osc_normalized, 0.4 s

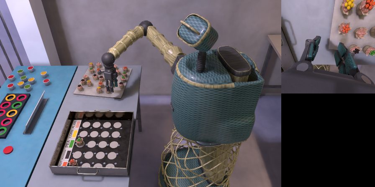R 534 -357 114, 1 1 -100, -52 -86 -2, 55. Base. Camera 530 1080 1261, -10 -75 -65, -98 18 -5

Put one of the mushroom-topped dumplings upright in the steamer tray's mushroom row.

[-0.333, -0.505, -0.055, -0.007, -0.005, -0.055, 0.03, 0.000, 0.000, 0.000]
